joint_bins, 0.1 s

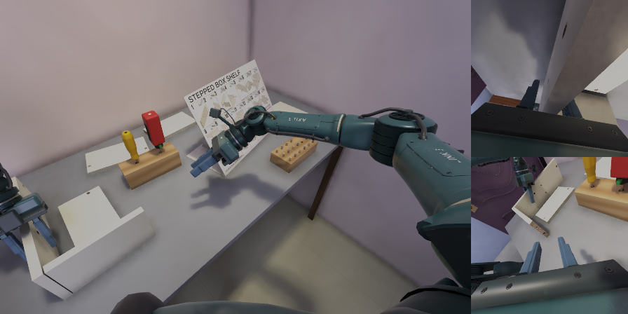R joints 72 41 -88 75 -40 53 -60, 537 -90 160, 1 85 -52, 92 -21 -34, 34. L joints 84 32 -117 46 -57 89 30, 502 307 74, -44 -17 -88, 37 -93 -1, 40. Torso joints 405. Base. Head -22 42. Camera 107 -31 580, 69 -28 -67, -37 -93 0

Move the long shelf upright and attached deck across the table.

128 128 128 128 128 128 128 78 128 128 128 128 128 128 128 3 128 128 128 128 128 128
